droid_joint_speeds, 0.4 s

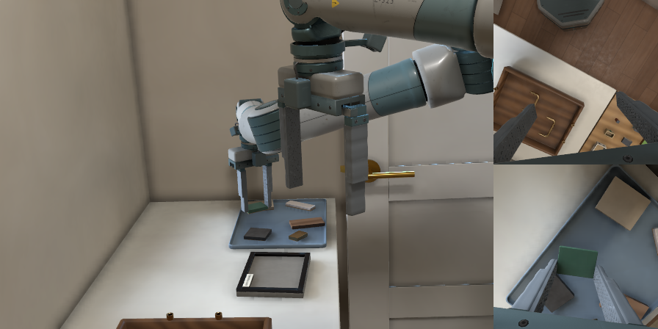R joints 69 36 105 78 107 84 -21, 256 -832 63, 0 -1 -100, -100 9 0, 59. L joints 107 9 -89 82 107 -95 74, 601 -43 398, 0 0 -100, 0 100 0, 128. Torso joints 773. Base. Camera 1105 654 706, -46 -84 -29, -86 50 -7

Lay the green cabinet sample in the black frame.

[0.05, -0.52, -0.10, 0.58, 0.08, 0.09, -0.58, 0.60, 0.00, 0.00, 0.00, 0.00, 0.00, 0.00, 0.00, 0.00, -0.002, 0.000, 0.000, 0.000]
